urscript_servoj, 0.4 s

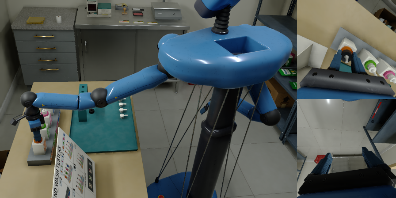R joints -4 -60 143 -3 -52 6, 211 -215 18, 52 0 -85, 0 100 0, 94. L joints 78 60 41 0 -101 -166, 212 853 148, 0 0 -100, 100 4 0, 32. Torso joints 683. Base. Camera -945 868 1160, 72 -39 -58, -43 -90 7
servoj([-0.0766, -1.0489, 2.4977, -0.0544, -0.9026, 0.0990]) # right
rq_move(0) # right
servoj([1.3678, 1.0502, 0.7071, 0.0019, -1.7610, -2.9005]) # left
rq_move(168) # left
set_torso([0.683])
set_base([0.000, 0.000, 0.0000])

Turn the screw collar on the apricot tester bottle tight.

servoj([-0.0705, -1.0491, 2.4978, -0.0504, -0.9021, 0.0914]) # right
servoj([1.3682, 1.0499, 0.7085, 0.0022, -1.7628, -2.8753]) # left
rq_move(132) # left
set_base([0.000, 0.000, 0.0002])
